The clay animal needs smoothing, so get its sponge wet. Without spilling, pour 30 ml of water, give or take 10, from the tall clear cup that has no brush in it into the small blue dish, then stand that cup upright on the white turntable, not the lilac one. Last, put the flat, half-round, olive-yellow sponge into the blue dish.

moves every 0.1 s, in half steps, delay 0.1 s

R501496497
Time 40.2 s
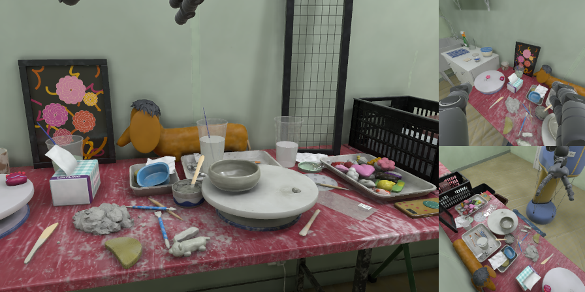C518 R467488384437547561571503571153t500408677i515590678m485590678e606405386

R500502496
R500514496e507530506
R500528496e510548507
R501542497e510558507
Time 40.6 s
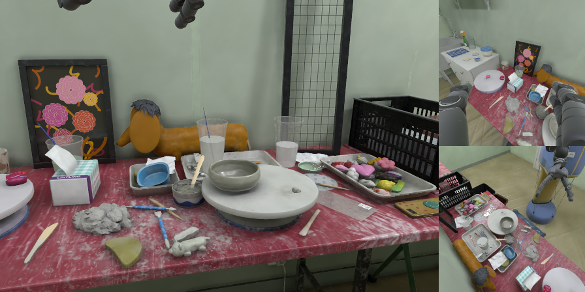C518 R467490384437547561571503571153t500408677i515590678m485590678e606406386

R501550497e504558509
R501546497e504558509
R500538496e508554507
R502536495e510552507
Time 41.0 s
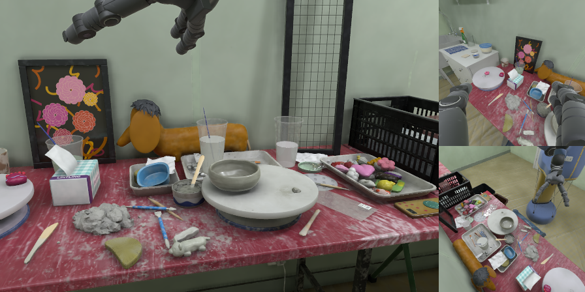C518 R467501385437547561571503571153t500408677i515590678m485590678e606416386

R503534497e510552507
R501532497e510552507
R501534497e507552506
R500530496e509550505
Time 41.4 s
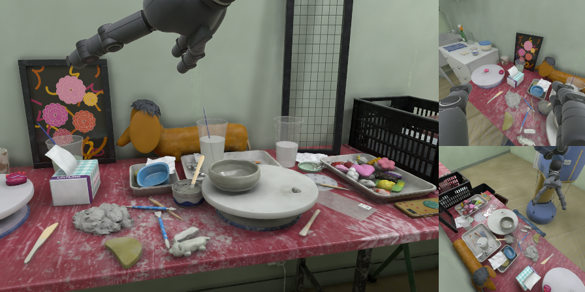C518 R467509384437547561571503571153t500408677i515590678m485590678e606424386

R500518496e512542503
hold
hold
hold
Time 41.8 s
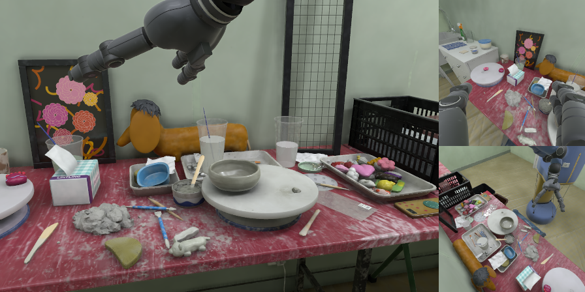C518 R467513384437547561571503571153t500408677i515590678m485590678e607430386

hold
hold
R501506508499502498500t500508500i500492500m500492500
R502514519498506496500t500512500i500488500m500488500
R500528533495510494500t500511500i500489500m500489500
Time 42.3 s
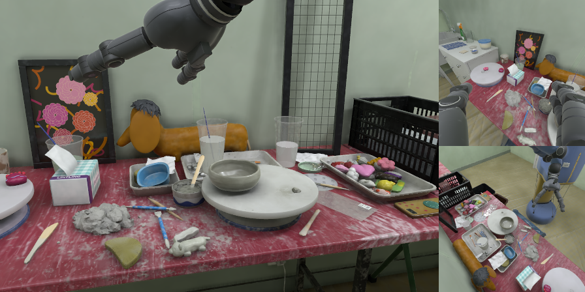C518 R467513385437548561571503570153t500410677i515588679m485588679e606430386

R500540544493512490500t500509499i500490499m500490499
R501548555492514486500t500506499i500489499m500489499
R500550559492516486500t500506500i500489500m500489500
R501552561492518486500t500506500i500488500m500488500e463514510
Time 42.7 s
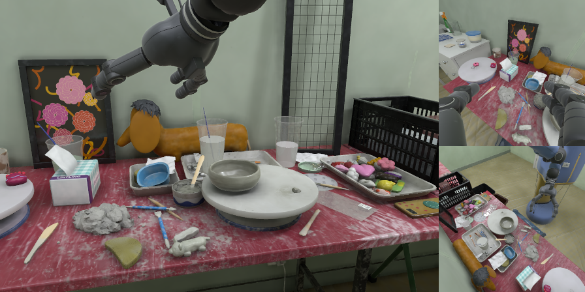C518 R467522395446555564577501564125t500424677i515572678m485572678e601430387

R501552561492518486500t500507500i500488500m500488500
R499552562492516486500t500508500i500488500m500488500
R499552562492516486500t500509500i500488500m500488500
R501554561492518486500t500509500i500488500m500488500
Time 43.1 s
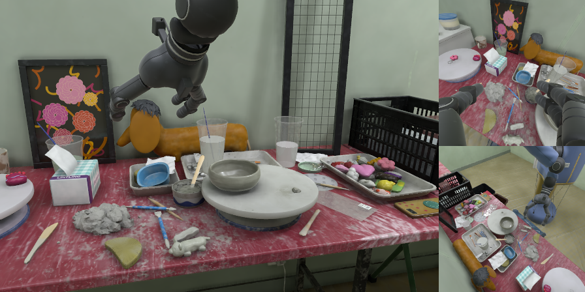C518 R467534409460564566584497554102t500432677i515557678m485557678e592431388

R501552561492518486500t500509500i500488500m500488500
R499552562492516486500t500509500i500495500m500495500e450522512
R499552562490516487500t500510500i500495500m500495500e450526512
R500554564490518487500t500510500e442526509
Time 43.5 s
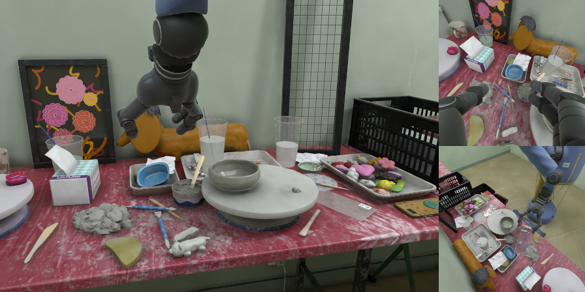C518 R467545421474571566589492544080t500442677i515545678m485545678e581433388

R500552564492516486500t500501500i500499500m500499500e439526506
R500546557492514488500t500507499i500493499m500493499e443528506
R500540548493514490500t500503500i500499500m500499500e450528505
R502528534497510493500t500505500
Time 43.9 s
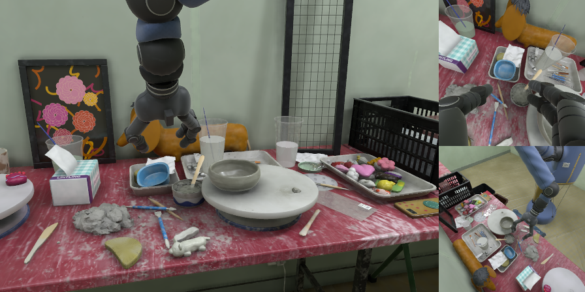C518 R467559437491578562593484533068t500451677i515541678m485541678e569438389

R501518522498506495500t500503500
R501506508
hold
hold
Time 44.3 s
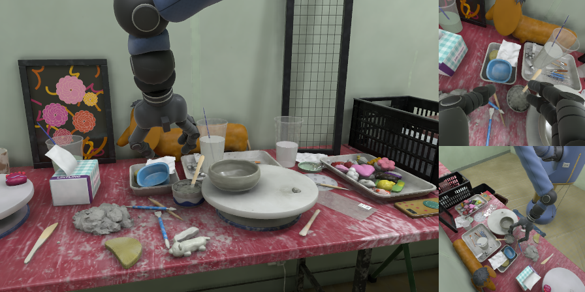C518 R467564443498580560594481528062t500456676i515541678m485541678e563440389

hold
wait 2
R501494497
R503492497
hold
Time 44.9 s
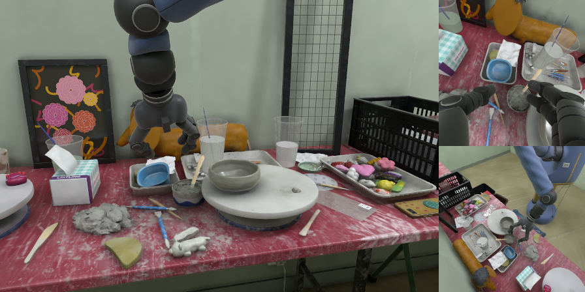C518 R467564442498580560594481529062t500457676i515541678m485541678e563440389

hold
hold
R496504506t500507500i500492500m500492500
R494510516500502500500t500512500i500488500m500488500
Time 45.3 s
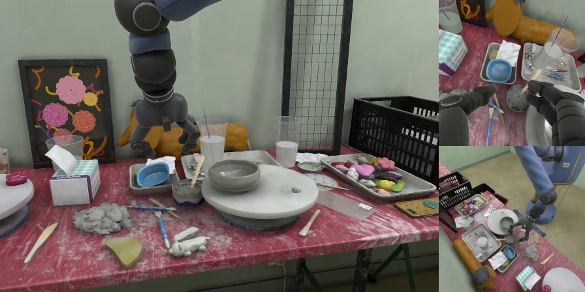C518 R468563442497580560594481529062t500457676i515541678m485541678e564440389

R490522531501504502500t500512500i500488500m500488500
R486528542502504504500t500512500i500489500m500489500
R487536548501504502500t500503499i500497499m500497499
R485536549502504504500t500512496i500490497m500490497
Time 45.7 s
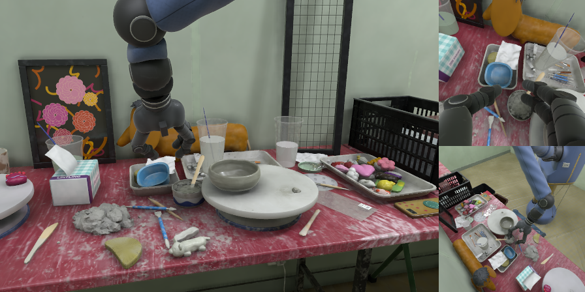C518 R465568449498580560595482526035t500470676i515528678m485528678e560443390

R487540548502504504500t500503500i500498500m500498500
R493542543t500512497i500491498m500491498e480544514
R499538531t500497502i500502501m500502501e486540513
R503532521t500504499i500496499m500496499e492534510
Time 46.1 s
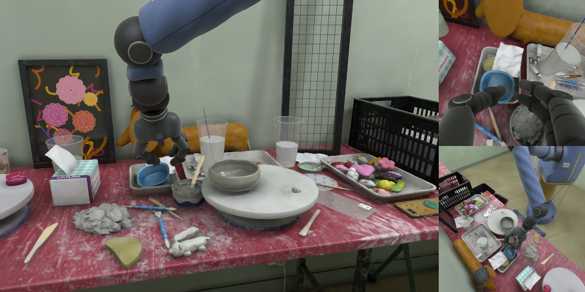C518 R462578459499580560596483524021t500479675i515521677m485521677e554450391

R504524514501500502500t500494503i500504502m500504502
R504520509t500496502
R505518506
R507516506
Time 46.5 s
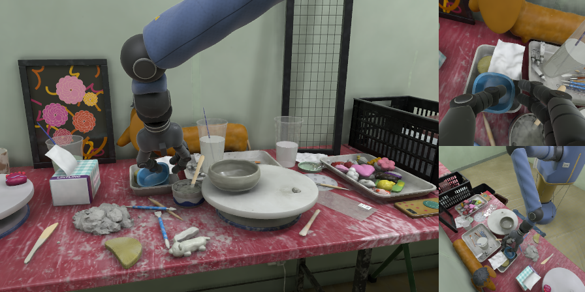C518 R463584464499580561596484523023t500477676i515522678m485522678e553455393

R503506503
hold
hold
R501496497
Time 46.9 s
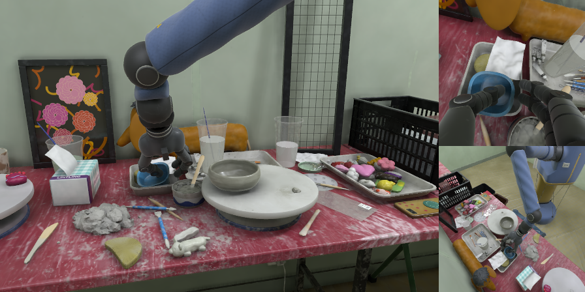C518 R463587465499580561596484524026t500475677i515523678m485523678e553456393

Rt500505500i500496500m500496500
Rt500506500i500495500m500495500
Rt500506500i500495500m500495500
Rt500506500i500495500m500495500
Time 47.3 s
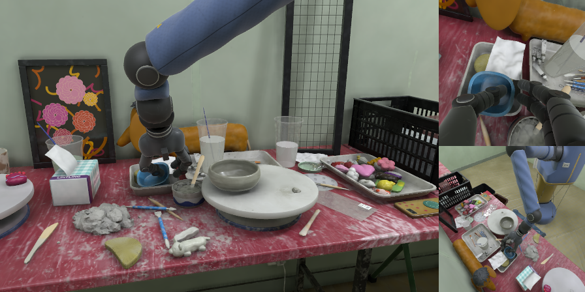C518 R463587465498579561596484524019t500479677i515521678m485521678e553456393

Rt500506500i500495500m500495500
Rt500506500i500495500m500495500
Rt500506500i500494500m500494500
Rt500506500i500494500m500494500
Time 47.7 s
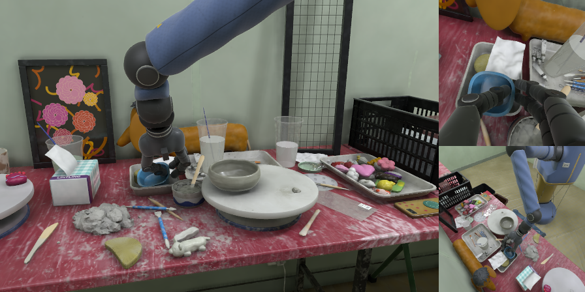C518 R463587465498579561596484524006t500486677i515515678m485515678e553456393

Rt500501500i500494500m500494500
Rt500502499i500499499m500499499
Rt500505497i500498498m500497498
Rt500509496i500497498m500496498
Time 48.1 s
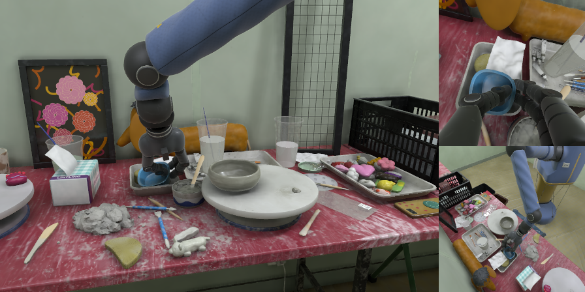C518 R463587465498579561596484524000t500489677i515510678m485511678e553456393

Ri500495498m500495498
Rm500494498
R496492495501496502500
R489488496501494506500
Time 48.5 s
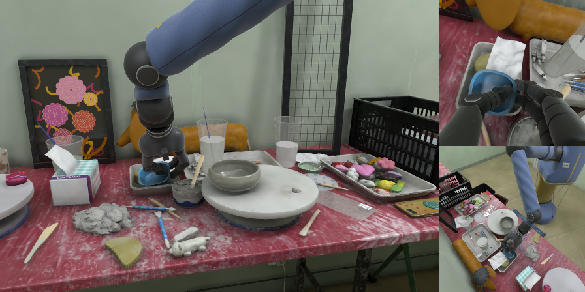C518 R463587465498579561596484524000t500491676i515510678m485510678e553456393

R488492497499492507500
R488500497497490508500
R492504497
R497504497
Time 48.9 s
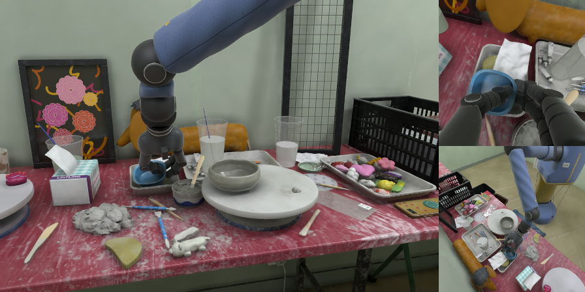C518 R460587464491580559595489530000t500491676i515510678m485510678e557456394

R498502496
hold
hold
hold
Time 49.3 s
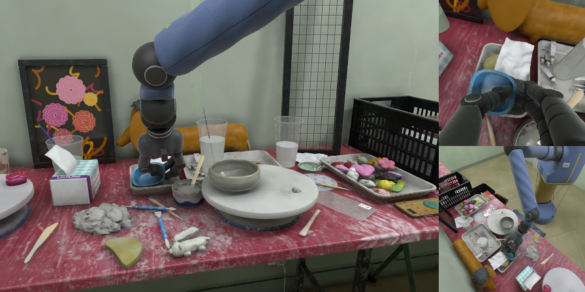C518 R460588464490580559595489530000t500491676i515510678m485510678e557457395

hold
R501496497
hold
Rt500505498i500496499m500496498
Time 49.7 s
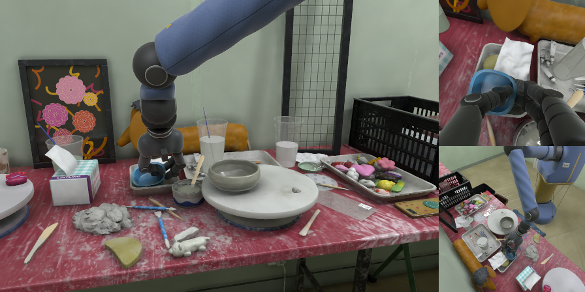C518 R460588464490580559595489530000t500491676i515510678m485510678e557457395

Rt500502499i500499499m500499499
Rt500499500i500501500m500501500
Rt500498500i500502500m500502500
Rt500497500i500503500m500503500
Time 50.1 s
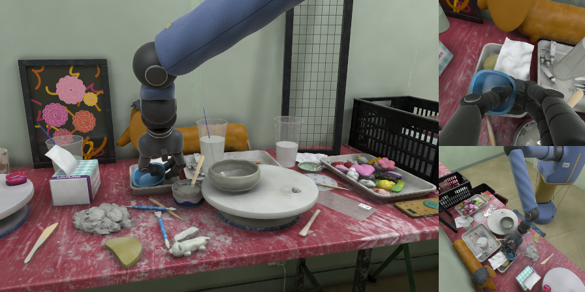C518 R460588464490580559595489530000t500489677i515511678m485512678e557457395

Rt500496500i500504500m500504500
Rt500487500i500512500m500511500
Rt500480500i500519500m500518500
Rt500475500i500525500m500524500
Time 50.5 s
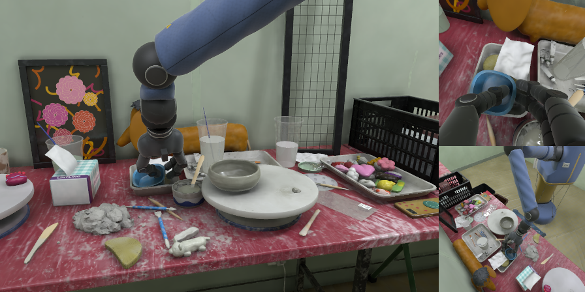C518 R460588464490580559595489530011t500484677i515516678m485517678e557457395

Rt500474500i500527500m500527500
Rt500473500i500527500m500527500
Rt500473500i500527500m500528500
Rt500481500i500519500m500521500
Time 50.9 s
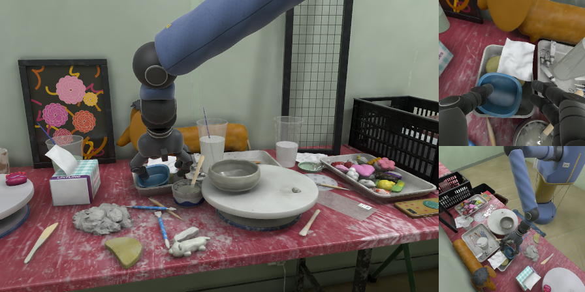C518 R460588464490580559595489530082t500447677i515552678m485551679e557457395

Rt500489499m500511499
hold
Rt500498500
hold
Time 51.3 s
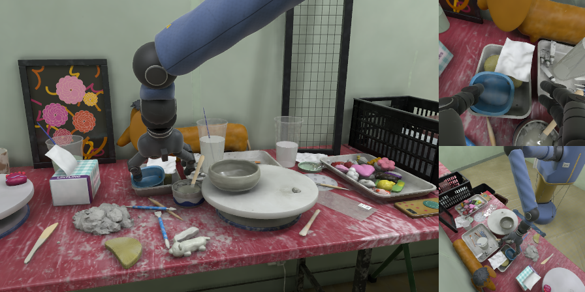C518 R460588464490580559595489530112t500432676i515566678m485566678e557457395

hold
hold
hold
R501494497
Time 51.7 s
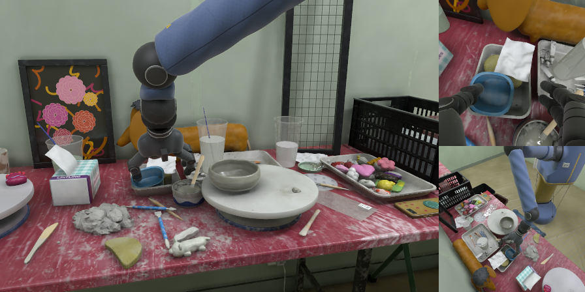C518 R460588464490580559595489530113t500432677i515566678m485567678e557457395

R500482496
R500466491
R502444484e514484498
R509426481e528476498
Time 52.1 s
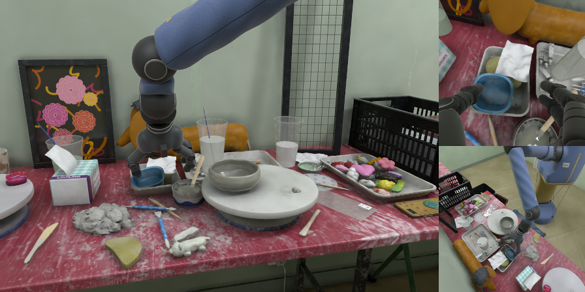C518 R460584463490580559595489530113t500432677i515566678m485567678e558455394

R536426482502500504500
R564432486505500506500
R588444491506500508500
R596454494506500508500e628510512
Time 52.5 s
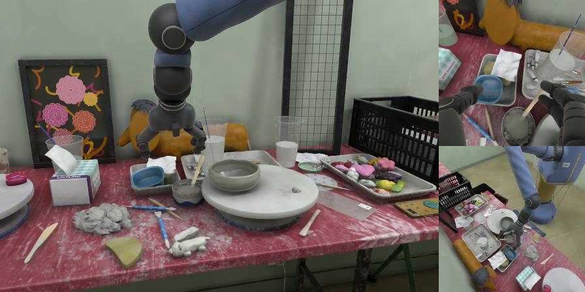C518 R467571460488579561595491530113t500432677i515566678m485567678e572449395

R599462495506500508500e635526511
R595466497508500507500e629536508
R590470499507500506500e625546505
R580474503507500506500e615558503
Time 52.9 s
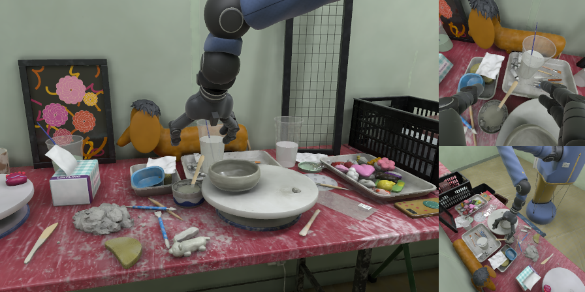C518 R490562460482574565595497530113t500432677i515566678m485567678e602452397

R573478506506502504500e601562500
R560486506505502502500e581560499
R547490507503502503500e565560499
R544492509505500502500e563566498
